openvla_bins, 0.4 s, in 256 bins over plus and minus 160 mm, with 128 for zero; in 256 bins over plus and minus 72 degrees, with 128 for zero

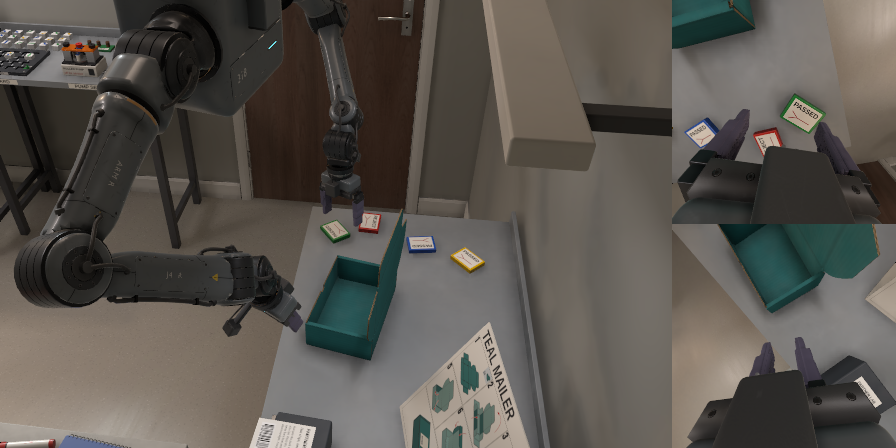R -96 193 1292, 26 48 83, 79 40 -47, 32. L 17 -26 1709, 4 83 56, -78 -32 54, 94. Base. Camera 1169, 0 -77 -64

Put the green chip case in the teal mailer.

128 128 128 128 128 128 86 115 129 156 137 151 150 255 128 128 128
